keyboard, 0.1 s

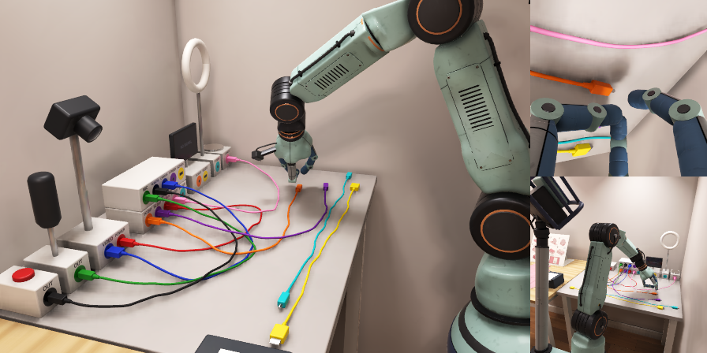R 73 397 1105, 12 84 53, 18 -55 82, 13, tips 0 -5 131, 17 10 147, -16 9 146. Base. Camera 446, -1 35 94, 100 2 0

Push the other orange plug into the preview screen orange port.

> f6 s4
